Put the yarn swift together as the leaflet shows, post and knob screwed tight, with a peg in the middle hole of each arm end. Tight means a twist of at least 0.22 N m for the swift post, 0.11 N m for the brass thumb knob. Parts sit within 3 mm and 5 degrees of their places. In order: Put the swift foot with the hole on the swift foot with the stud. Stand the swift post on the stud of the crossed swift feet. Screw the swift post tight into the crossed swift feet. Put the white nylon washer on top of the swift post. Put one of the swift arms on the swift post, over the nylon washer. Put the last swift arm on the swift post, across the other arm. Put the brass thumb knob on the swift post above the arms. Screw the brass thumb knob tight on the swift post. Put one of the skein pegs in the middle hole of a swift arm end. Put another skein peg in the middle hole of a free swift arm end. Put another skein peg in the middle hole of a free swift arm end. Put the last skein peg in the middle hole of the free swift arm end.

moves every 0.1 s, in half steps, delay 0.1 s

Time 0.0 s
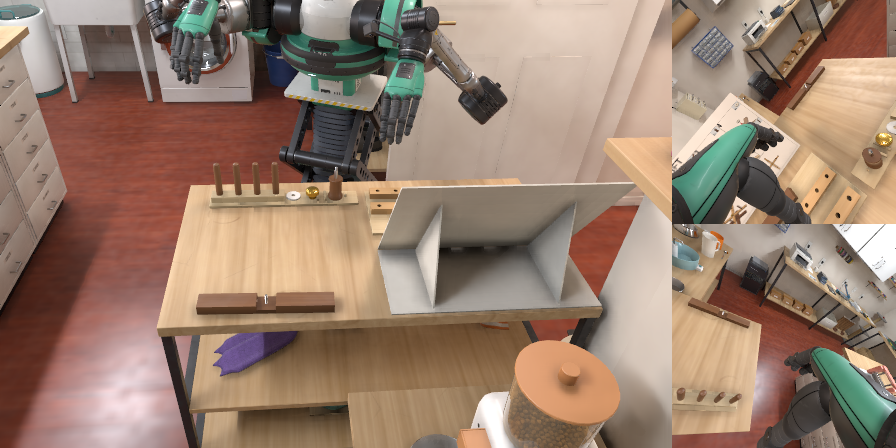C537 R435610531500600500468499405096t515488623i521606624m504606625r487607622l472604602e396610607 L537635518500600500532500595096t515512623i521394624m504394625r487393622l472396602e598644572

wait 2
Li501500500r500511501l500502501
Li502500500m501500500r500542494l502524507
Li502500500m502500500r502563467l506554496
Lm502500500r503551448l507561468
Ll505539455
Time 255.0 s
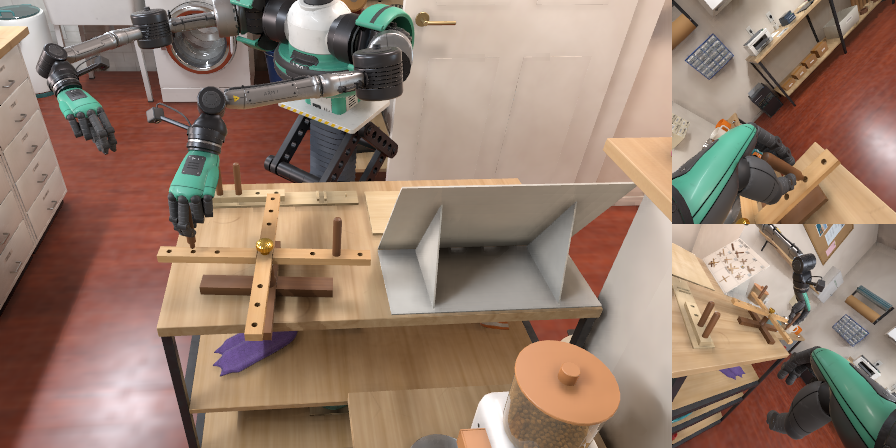C537 R375652519522594474562466430044t515517625i524577625m506577625r490540566l479539559e380620622 L438652448496600495518506598008t515465624i524442626m506442625r490459559l479460554e525602507

L500510503t501497499r500500501l500500501
L500508503t501497499i499502499m501500500r500501502
L500506500t501498499r500501503l501501503
L500506500r500501503
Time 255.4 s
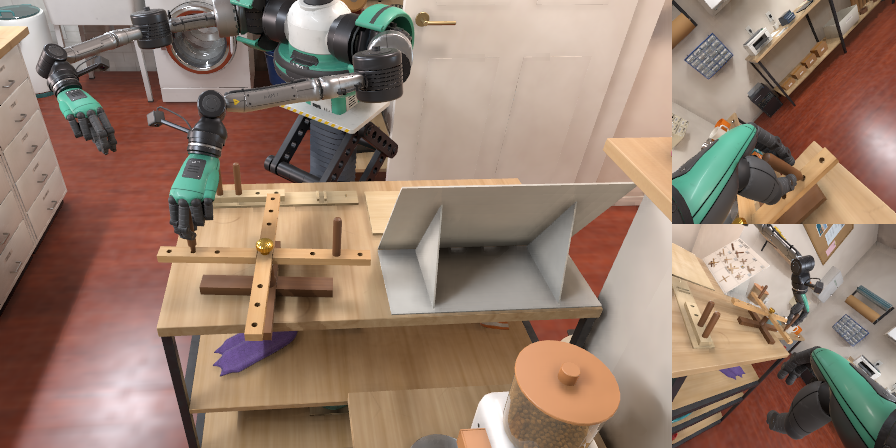C537 R375652519522594474562466430044t515517625i524577625m506577625r490540566l479539559e380620622 L438654448496600495518506598009t515466624i524442626m506442625r490458560l478459554e525603507

L501506501
L501508501t500495499i500503499
Lm499501499r500500499
L499502501t501494499m499502499l500500499
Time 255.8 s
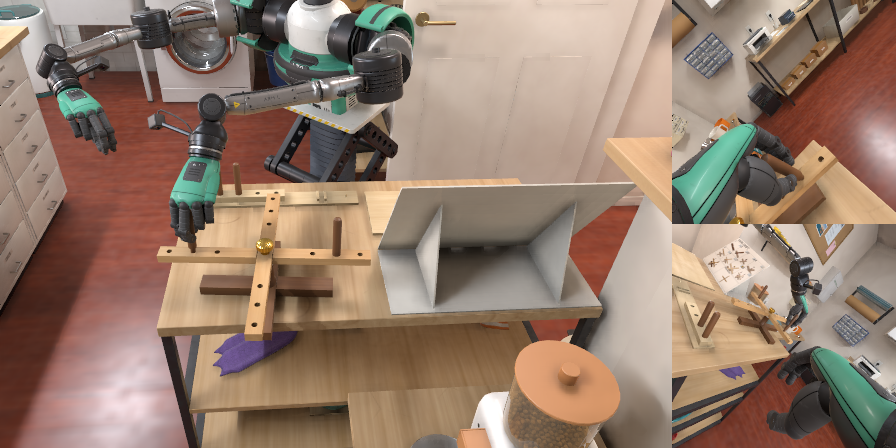C537 R375652519522594474562466430044t515517625i524577625m506577625r490540566l479539559e380620622 L438656448496600495518506598010t515467624i524442625m507442625r490459562l479460556e525604506

Lr500499498
Ll500500499
Lt501496499
L500502500
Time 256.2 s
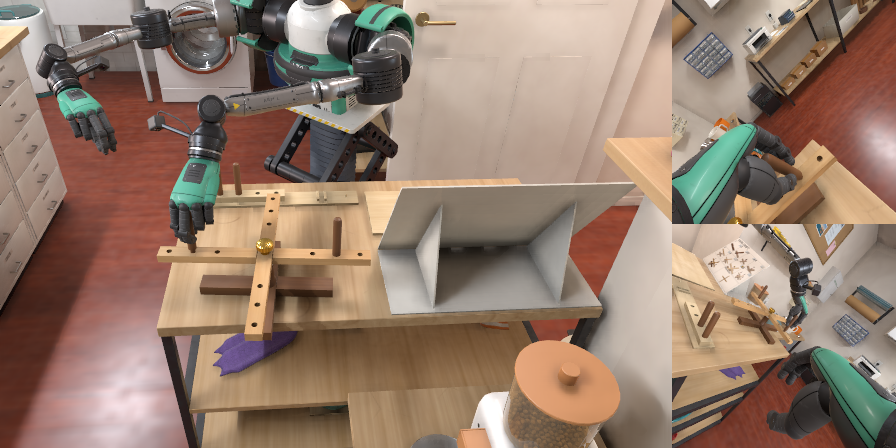C537 R375652519522594474562466430044t515517625i524577625m506577625r490540566l479539559e380620622 L438656448496600495518506598009t516466624i524442625m506442625r490459561l479460555e524604506

L500506500m500501500
L501510501t500497499r500500501
L501512501
L500508500i499502499l500500501
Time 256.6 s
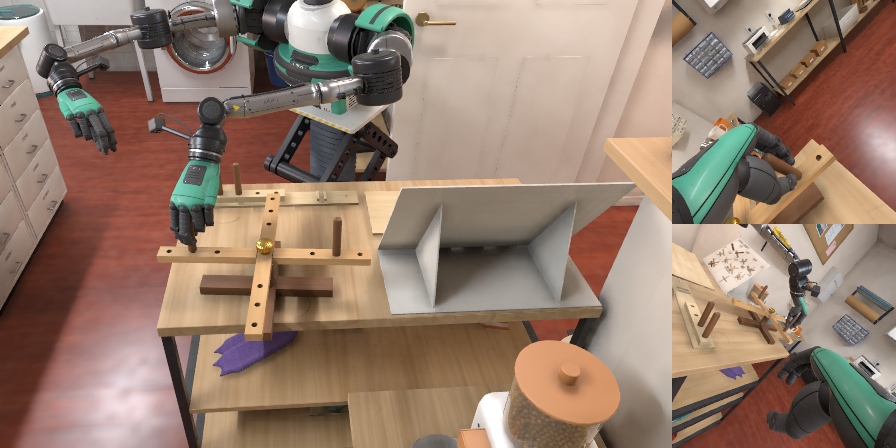C537 R375652519522594474562466430044t515517625i524577625m506577625r490540566l479539559e380620622 L438658448496600495518506598009t515466624i524442625m506442625r490459561l479460555e524605506

L500504500r500501501
hold
Lt501495499i499503499
Lt501494499i499504499m500502499r500499499l501500499
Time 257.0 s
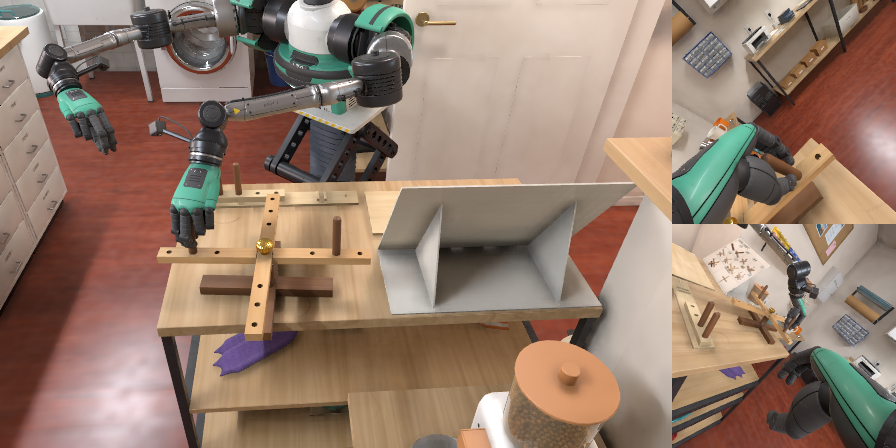C537 R375652519522594474562466430044t515517625i524577625m506577625r490540566l479539559e380620622 L438659448496600495518506598009t515466624i524442625m506442625r490459562l478460556e524605506

Lt500497499i500502499m500501499r500500499l500500499
Lt500501500i501500500m500500501r500500501l499500500
Li500499500m500499500r500500501l500500501
Lt500502500i500498500m500498500
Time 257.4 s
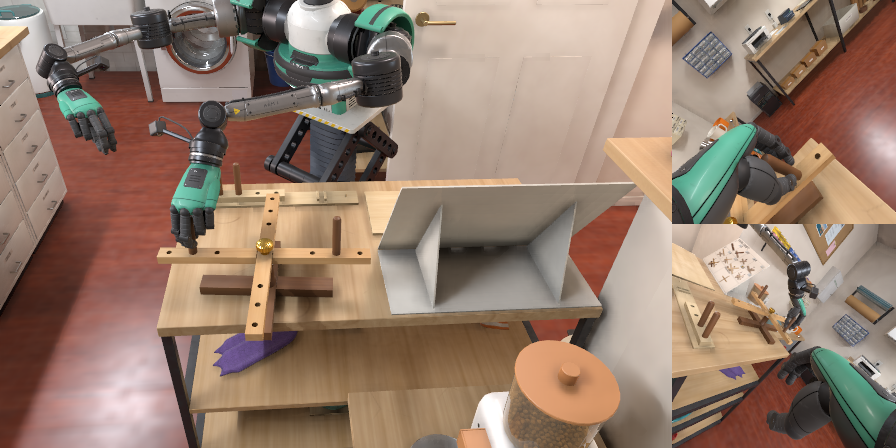C537 R375652519522594474562466430044t515517625i524577625m506577625r490540566l479539559e380620622 L438659448496600495518506598010t515467624i524442625m506442625r490459561l478460555e524605506

Lt500502500i499497500m500497500
Lt500503500i500497500m500497500
Lt500508500i500491500m500491500r500501501l500500501
Li500491500m500491500r500500502l500500502
